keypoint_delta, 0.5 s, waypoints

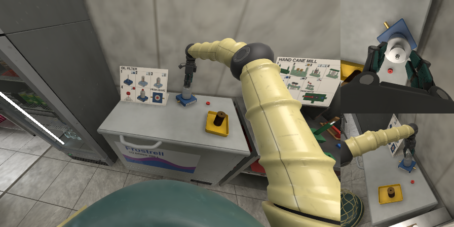R 146 468 834, 1 100 -1, 32 1 95, 59. Camera 657, 0 70 71, 100 0 0

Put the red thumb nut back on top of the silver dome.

R549439486500500500500500500
